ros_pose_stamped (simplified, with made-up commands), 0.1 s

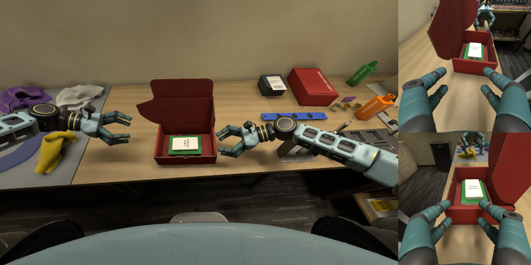R 396 -93 96, -2 91 -42, 100 2 0, 48, tips 19 -32 131, 19 32 131, -19 32 131, -19 -32 131. L 440 273 137, 14 -85 -50, -99 -16 0, 63, tips 19 40 131, 19 -40 131, -19 -40 131, -19 39 131. Base. Head -1 56. Camera 124 0 584, 56 -1 -83, -1 -100 0
right_pose: {position: {x: 0.3964, y: -0.0929, z: 0.0962}, orientation: {x: -0.591, y: -0.601, z: -0.377, w: 0.384}}
right_gripper: {position: 0.0483}
right_thumb: {thumb_x: 0.0185, thumb_y: -0.0321, thumb_z: 0.1315}
right_index: {index_x: 0.0186, index_y: 0.0325, index_z: 0.1311}
right_middle: {middle_x: -0.0186, middle_y: 0.0323, middle_z: 0.1312}
right_ring: {ring_x: -0.0186, ring_y: -0.0321, ring_z: 0.1313}
left_pose: {position: {x: 0.4400, y: 0.2726, z: 0.1366}, orientation: {x: 0.660, y: -0.561, z: 0.380, w: 0.324}}
left_gripper: {position: 0.0633}
left_thumb: {thumb_x: 0.0187, thumb_y: 0.0397, thumb_z: 0.1314}
left_index: {index_x: 0.0186, index_y: -0.0398, index_z: 0.1312}
left_middle: {middle_x: -0.0186, middle_y: -0.0399, middle_z: 0.1312}
left_ring: {ring_x: -0.0186, ring_y: 0.0394, ring_z: 0.1313}
base: {forward: 0.0000, left: 0.0000, turn_left: 0.000}
head: {pan: -0.014, tilt: 0.980}

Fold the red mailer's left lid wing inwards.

right_pose: {position: {x: 0.3963, y: -0.0915, z: 0.0887}, orientation: {x: -0.595, y: -0.605, z: -0.371, w: 0.379}}
right_gripper: {position: 0.0488}
right_thumb: {thumb_x: 0.0185, thumb_y: -0.0323, thumb_z: 0.1315}
right_index: {index_x: 0.0186, index_y: 0.0328, index_z: 0.1314}
right_middle: {middle_x: -0.0186, middle_y: 0.0326, middle_z: 0.1315}
right_ring: {ring_x: -0.0186, ring_y: -0.0325, ring_z: 0.1314}
left_pose: {position: {x: 0.4579, y: 0.2659, z: 0.1360}, orientation: {x: 0.660, y: -0.561, z: 0.380, w: 0.325}}
left_gripper: {position: 0.0638}
left_thumb: {thumb_x: 0.0187, thumb_y: 0.0399, thumb_z: 0.1314}
left_index: {index_x: 0.0186, index_y: -0.0402, index_z: 0.1312}
left_middle: {middle_x: -0.0186, middle_y: -0.0403, middle_z: 0.1312}
left_ring: {ring_x: -0.0186, ring_y: 0.0398, ring_z: 0.1313}
base: {forward: 0.0001, left: 0.0000, turn_left: 0.000}
